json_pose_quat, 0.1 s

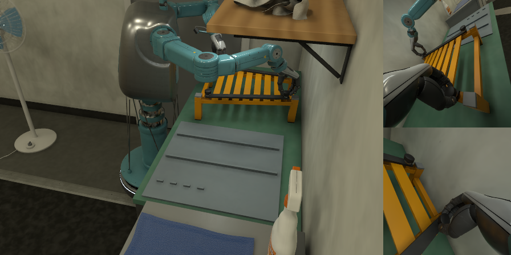R 603 -398 150, -1 -1 -100, 99 11 -1, 20, tips 14 30 124, 24 65 125, 5 65 124. L 364 -38 150, 0 1 -100, -41 91 1, 21, tips 15 -28 124, 24 -65 125, 6 -63 124. Base. Camera 70 -1638 852, 8 82 -57, 99 -10 -1
{"right": {"position": [0.603, -0.398, 0.150], "rotation": [0.001, -0.668, -0.744, 0.005], "gripper": 0.020, "thumb": [0.014, 0.030, 0.124], "index": [0.024, 0.065, 0.125], "middle": [0.005, 0.065, 0.124]}, "left": {"position": [0.364, -0.038, 0.150], "rotation": [0.002, -0.207, 0.978, 0.004], "gripper": 0.021, "thumb": [0.015, -0.028, 0.124], "index": [0.024, -0.065, 0.125], "middle": [0.006, -0.063, 0.124]}, "base": [0.000, 0.000, 0.000]}

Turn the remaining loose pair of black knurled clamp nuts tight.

{"right": {"position": [0.603, -0.398, 0.152], "rotation": [0.000, -0.806, -0.592, 0.000], "gripper": 0.005, "thumb": [0.018, 0.056, 0.113], "index": [0.022, 0.052, 0.121], "middle": [0.005, 0.053, 0.119]}, "left": {"position": [0.362, -0.039, 0.151], "rotation": [-0.001, -0.004, 1.000, 0.000], "gripper": 0.005, "thumb": [0.018, -0.057, 0.113], "index": [0.021, -0.050, 0.120], "middle": [0.006, -0.052, 0.119]}}
